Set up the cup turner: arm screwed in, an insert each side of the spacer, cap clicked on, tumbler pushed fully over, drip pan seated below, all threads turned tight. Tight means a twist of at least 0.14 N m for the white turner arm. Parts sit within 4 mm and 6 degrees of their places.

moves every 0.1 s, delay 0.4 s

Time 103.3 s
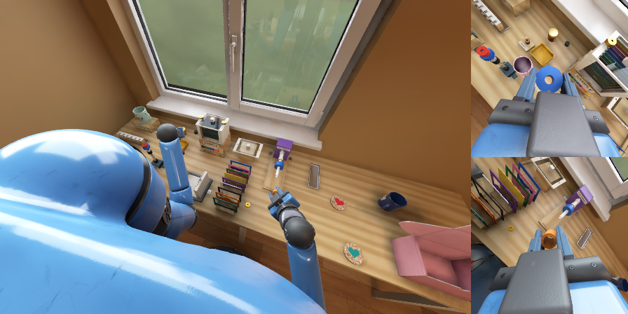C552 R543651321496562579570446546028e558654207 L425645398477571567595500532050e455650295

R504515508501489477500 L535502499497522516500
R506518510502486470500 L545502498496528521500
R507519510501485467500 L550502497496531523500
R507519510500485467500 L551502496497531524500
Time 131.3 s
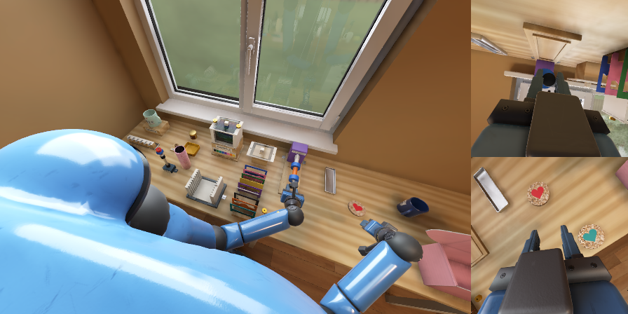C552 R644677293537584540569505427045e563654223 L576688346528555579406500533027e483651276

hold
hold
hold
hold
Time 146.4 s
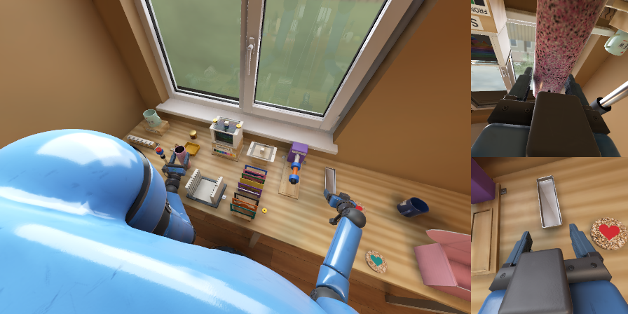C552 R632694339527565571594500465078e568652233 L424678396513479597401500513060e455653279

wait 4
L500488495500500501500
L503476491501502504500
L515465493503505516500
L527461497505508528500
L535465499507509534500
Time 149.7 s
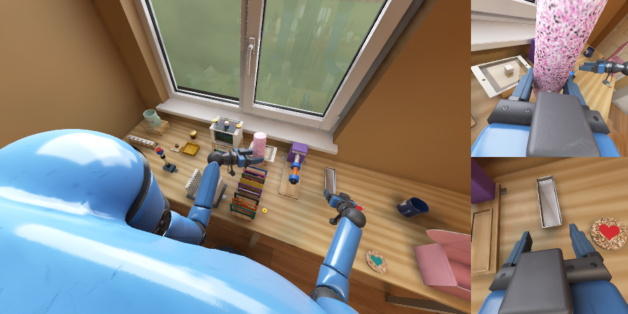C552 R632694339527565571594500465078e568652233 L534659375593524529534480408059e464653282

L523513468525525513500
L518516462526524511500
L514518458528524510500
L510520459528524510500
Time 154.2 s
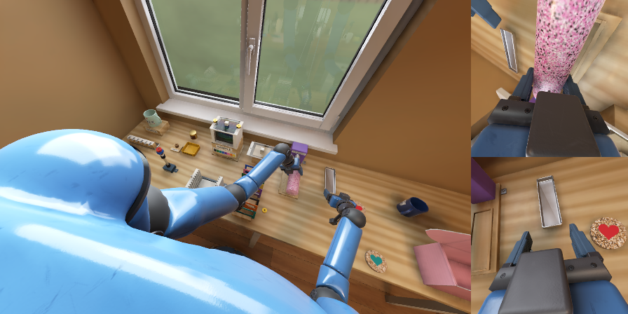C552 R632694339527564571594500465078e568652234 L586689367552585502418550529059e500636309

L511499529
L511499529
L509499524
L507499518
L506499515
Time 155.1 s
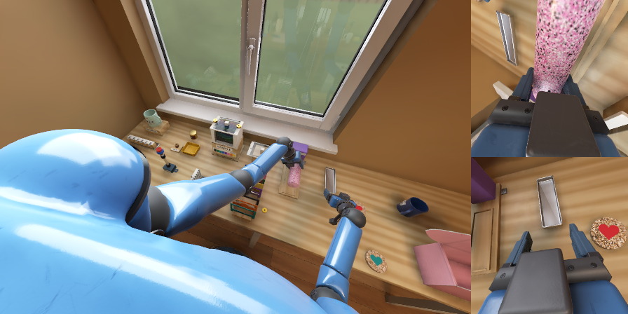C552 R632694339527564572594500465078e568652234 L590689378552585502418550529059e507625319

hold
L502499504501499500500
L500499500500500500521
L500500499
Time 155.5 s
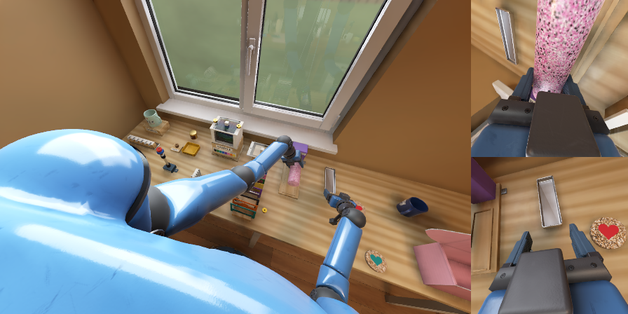C552 R633693339527564572594500465078e568652234 L591689380552585502418550529059e508623322

hold
hold
hold
hold
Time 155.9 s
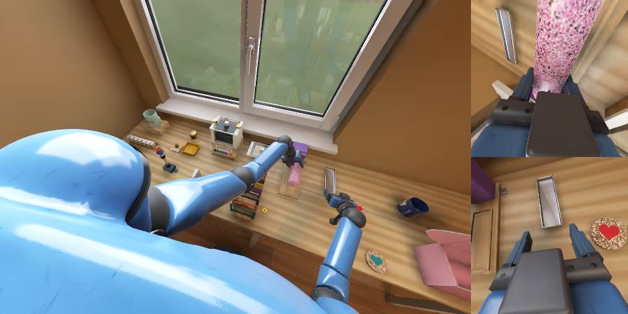C552 R632694338527565571594500465078e568652233 L590688379552585501418549529059e507624320

R500501501 L499499500
R503506506 L496493500
R507512512 L492487499
R510517518 L487481499
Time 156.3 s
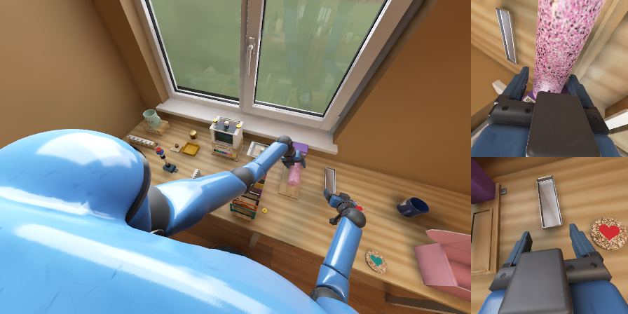C552 R632694339527565571594500465078e568652233 L591688379552585502418550529080e507624320

R510520521 L485477500
R508517518 L488480500
R505512514 L492486499
R504508510 L496492499
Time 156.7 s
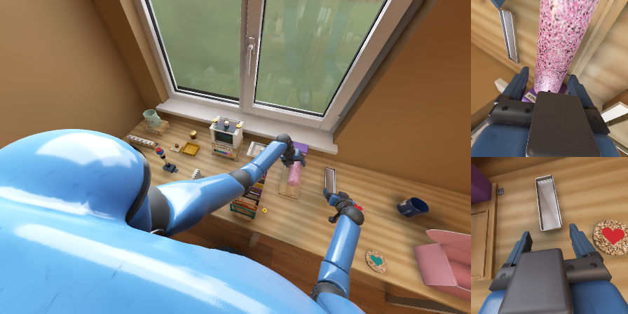C552 R634698342527565571594500465078e570651236 L588684379552585502418549529080e505626318

R503506507
R501504504
hold
hold
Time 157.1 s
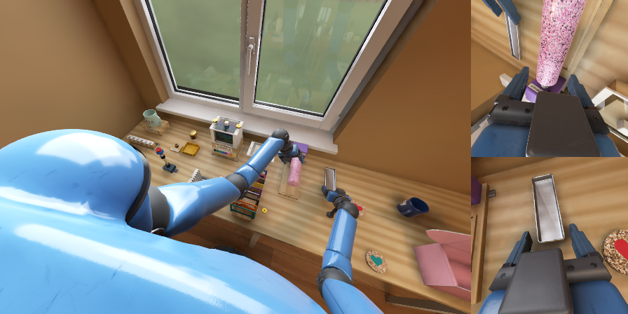C552 R638705350527565571594500465078e576648244 L583677378552585502418550529080e501630316

R500500499500500500460
R500500499500500500460
R500500500500500500460
hold
R500499500500500500460
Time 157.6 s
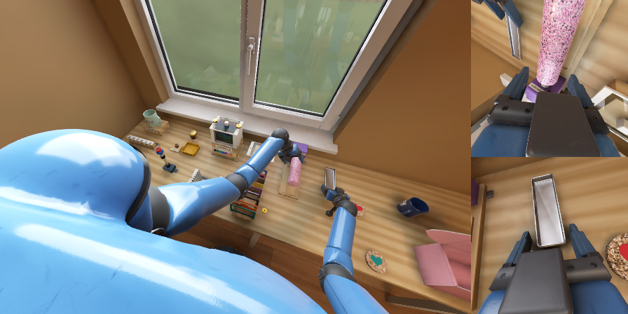C552 R638706352527565571594500465078e577647247 L583677379552585502418550529080e501630316

R500499500500500500490
R500499500500500500490
R500499500500500500490
hold
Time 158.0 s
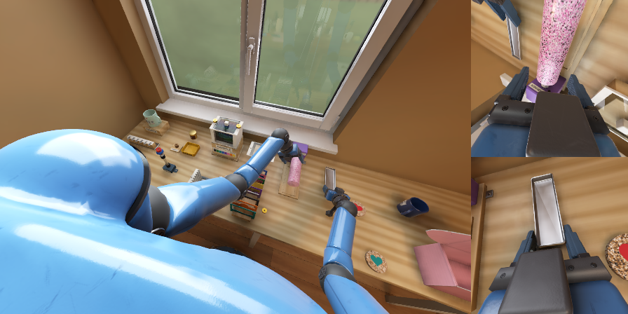C552 R638706352527565571594500465058e577647247 L583677379552585502418550529080e501630316

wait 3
R496492491
R491485483501500499500
R480483483502499499500
R468483485503498499500 L499499499
R458489480504499498500
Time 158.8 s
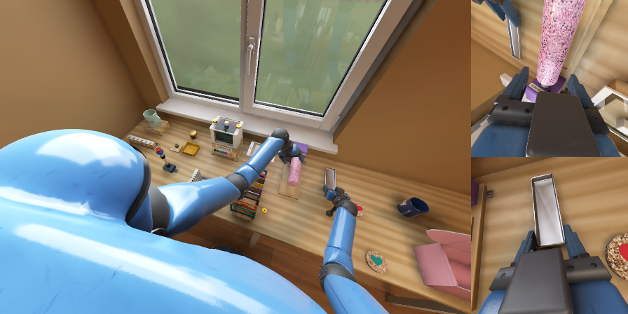C552 R638706352527565571594500465057e577646247 L583677379552585502418550529080e501630316

R452496473506501498500
R451499467505501498500
R454498462503501499500
R456498460500502501500
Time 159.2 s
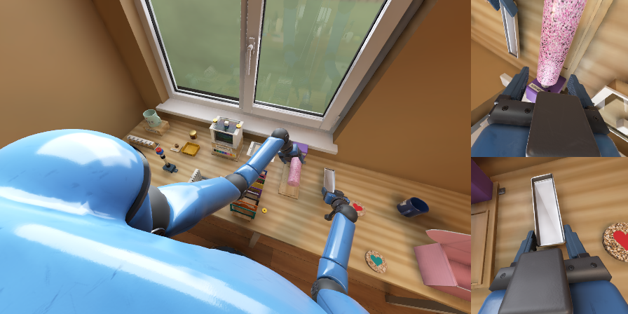C552 R630699345527563573594500466057e569651237 L583677379552585502418550529080e501630317

R456499460498501502500
R457502464496499502500
R461505472496498501500
R470506490497498501500
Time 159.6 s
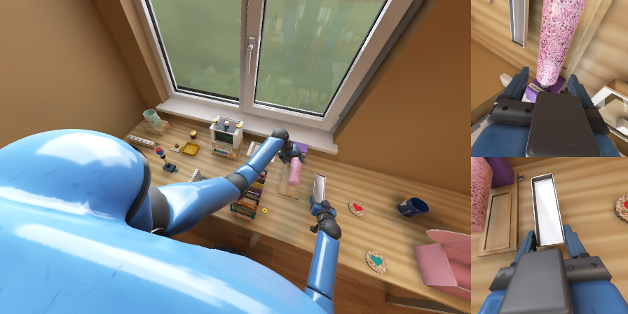C552 R609698330530558576593499464057e555654215 L583677378552585502418550529080e501630316

R480506508497497501500
R488504523498498501500
R492502530
R493500532
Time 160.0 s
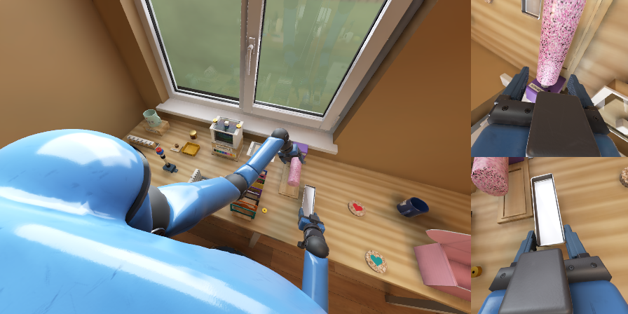C552 R593698316529561573593500464057e549651196 L583677379552585502418550529080e501630317

R493499531
R493499531
R494499531
R494499531
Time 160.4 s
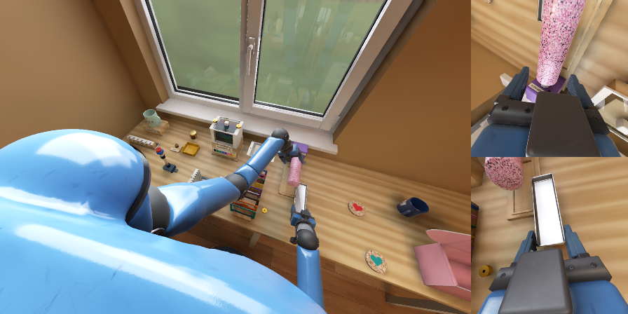C552 R584700322526564572594500466057e553653202 L583677378552585502418550529080e501630316

R493499531
R494499527
R495500522
R497500512
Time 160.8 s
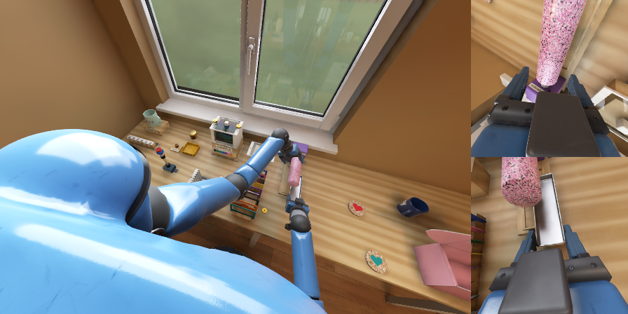C552 R581700336526564572594500466057e556654215 L583677379552585502418550529080e501630316

hold
hold
hold
hold
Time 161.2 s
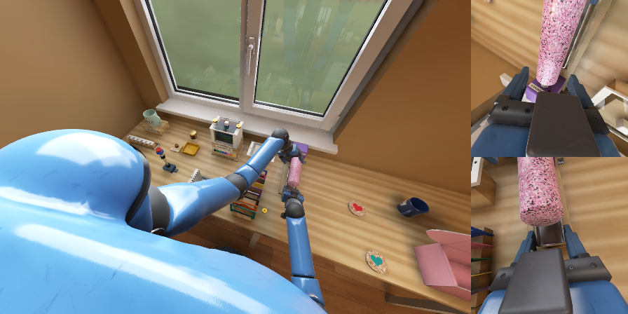C552 R579700347526564572594500466057e557654227 L583677378552585502418550529080e501630316

R501503501498500501500
R502506502496500502500
R503504506
R504503508
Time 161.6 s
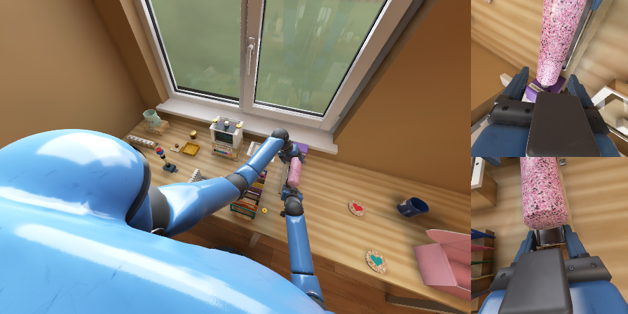C552 R578700349526564572594500467057e557654228 L583677379552585502418550529080e501630316

R502504505501500499500
R500505501503500499517
R499503498
R499501496
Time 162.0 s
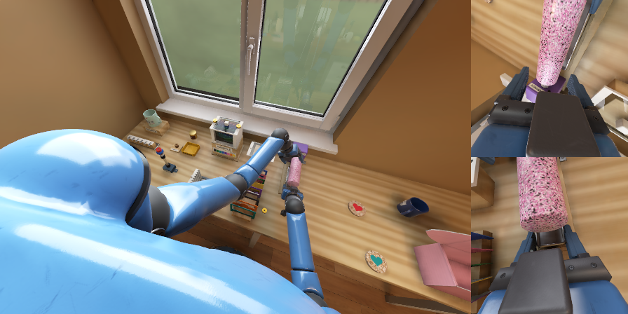C552 R579702351525567570594500467057e557653230 L583677379552585502418550529080e501630316

R499501497500500500500
hold
hold
hold
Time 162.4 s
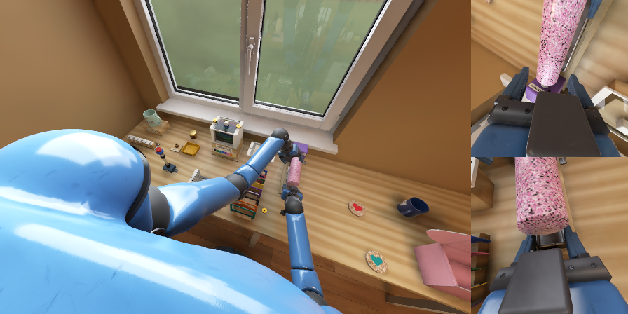C552 R580703352526564572594500466057e557653231 L583677378552585502418550529080e501630316

hold
R498496492
R495490484500500500506
R491484477
R489481472
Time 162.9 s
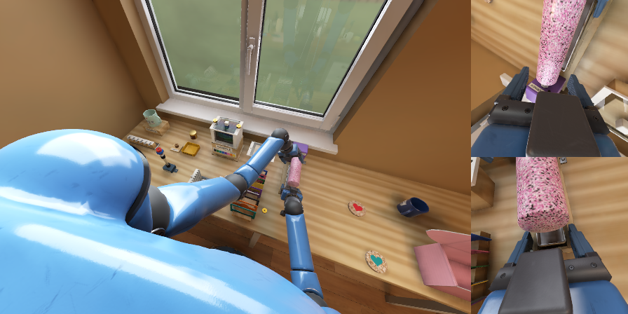C552 R579703351526564573594500467074e557653230 L583677379552585502418550529080e501630316

R488476469
R489474469
R492479476
R494486485
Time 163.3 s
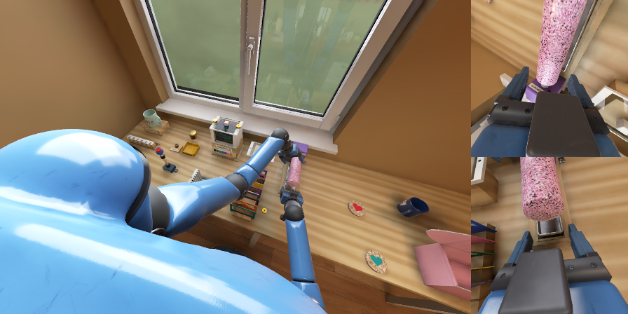C552 R576698343526564572594500467075e556654223 L583677378552585502418550529080e501630316

R497493493
hold
hold
hold
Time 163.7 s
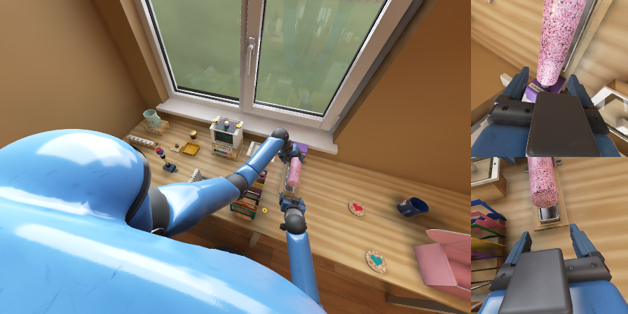C552 R572689332526564573594500467080e556654210 L583676379552585502418550529080e501630317

hold
R503505509500500500496
R507513519
R510519526
R511521530
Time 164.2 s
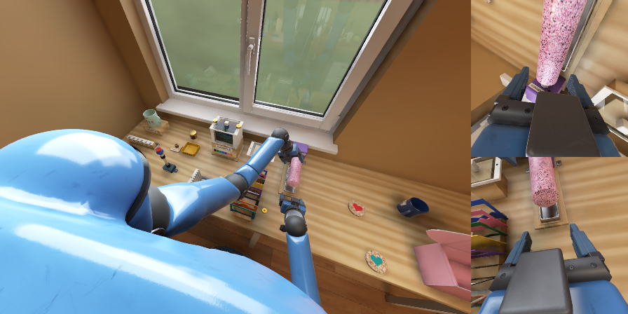C552 R572688330526564573594500467080e556654208 L583677378552585502418550529080e501630316

R510518527
R508515520
R505511515
R504508512
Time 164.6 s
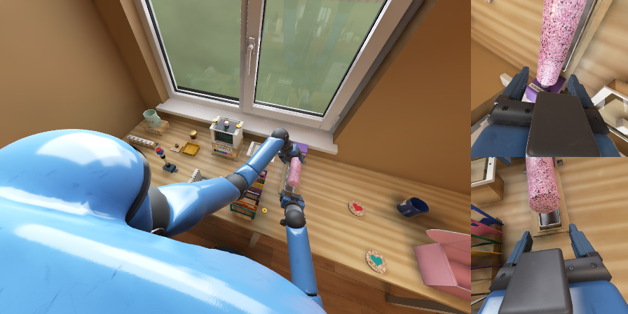C552 R575694339526564573594500467076e556654215 L583677379552585502418550529080e501630316

R504507510
R503507509
R502504506
hold
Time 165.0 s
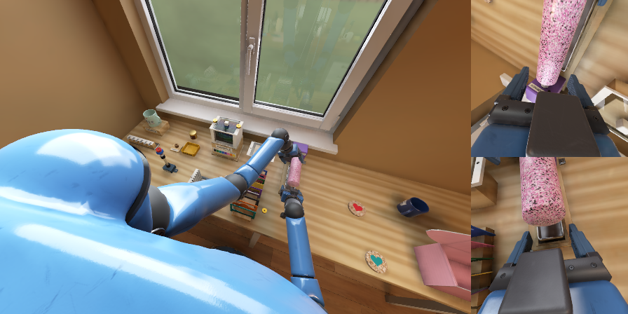C552 R578700348526564573594500467076e557654226 L583677378552585502418550529080e501630316

hold
R500499499500500500460
R500499500500500500460
R500500500500500500460
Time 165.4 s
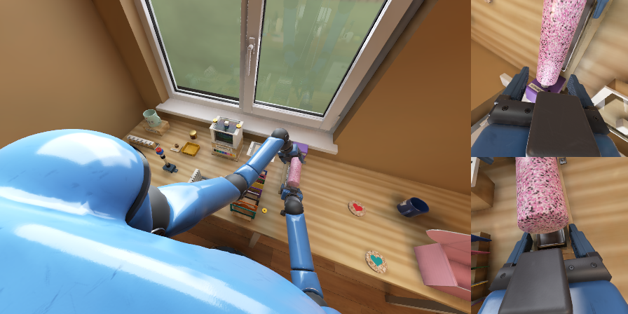C552 R580703351526564572594500467076e557653230 L583677378552585502418550529080e501630316

hold
R499500500500500500460
R499500500500500500490
R500500499500500500490
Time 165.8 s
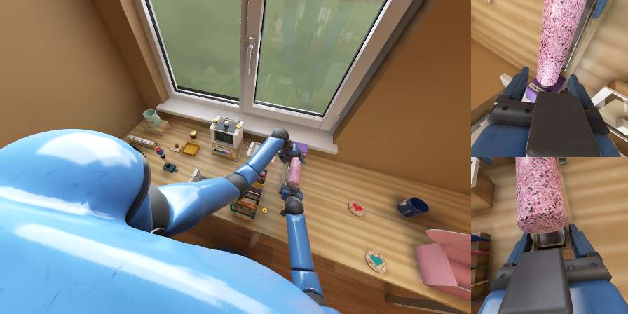C552 R580703352526564573594500467075e557653230 L583677379552585502418550529080e501630316

R499500497500500500490
R499500496
R499500497499500500500
R499500499497500501500
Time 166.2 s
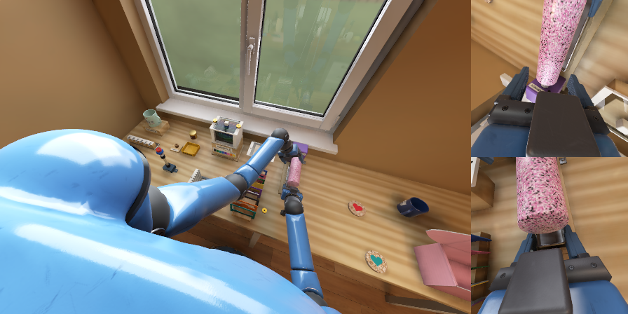C552 R579703352526564572594500467057e557653230 L583677379552585502418550529080e501630316

hold
hold
hold
hold
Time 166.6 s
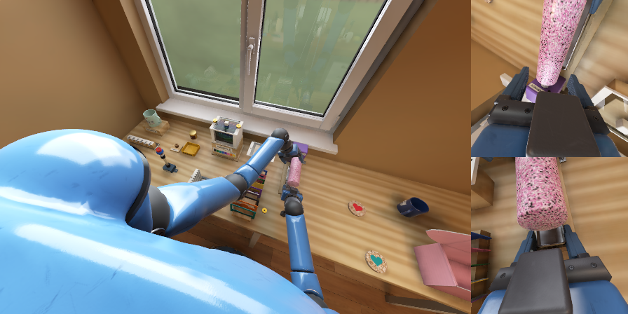C552 R579703350525565572594500467057e557653229 L583677379552585502418550529080e501630316

hold
R500500500500500500517
hold
R500499500
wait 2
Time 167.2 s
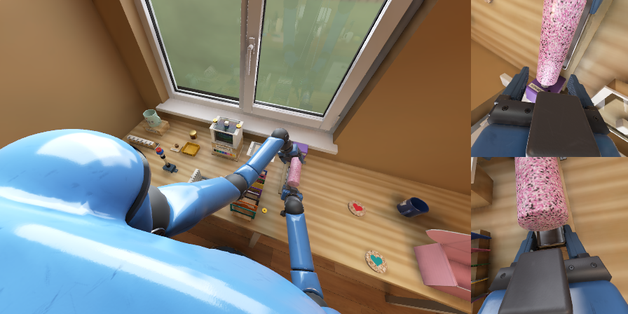C552 R579703350525566571594500467057e557653230 L583677379552585502418550529080e501630316

R500499498
R497494491
R494489483500500500506 L499498500
R491484477 L495492500
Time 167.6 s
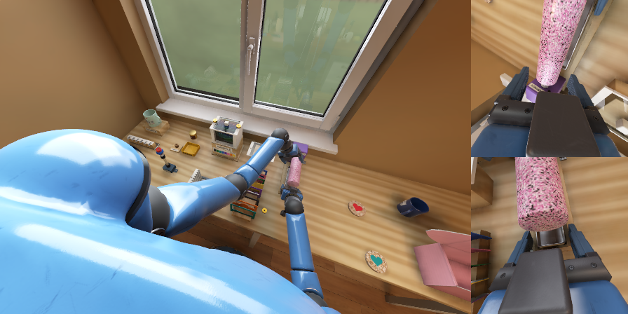C552 R579703350525566571594500467074e557653230 L583677378552585502418550529080e501630316

R490481472 L490484499
R488476467 L487479499
R487472465 L486478499
R490476470 L488479500
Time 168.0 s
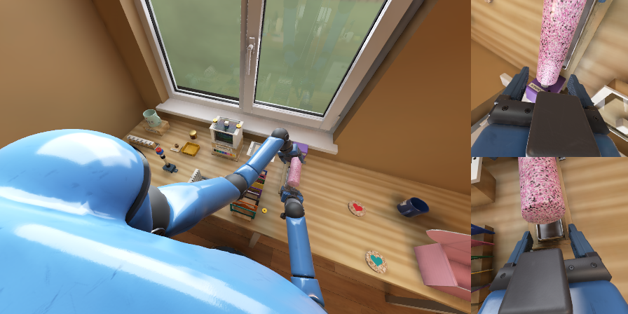C552 R577700345525566571594500467074e556654225 L583676378552585502418550529080e501630316

R493483479 L491484500
R497491490 L495492500
hold
L500500500
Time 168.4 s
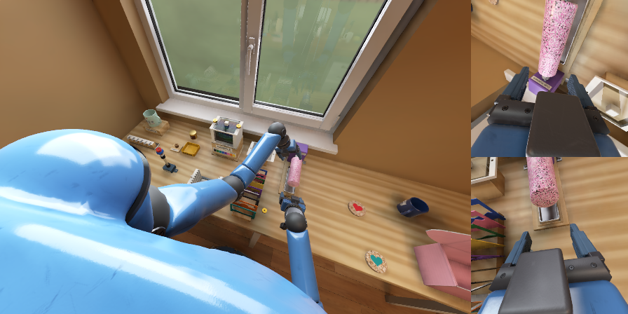C552 R573690333525566571594500467080e556654211 L578668378552585502418550529080e498632316

hold
hold
hold
hold
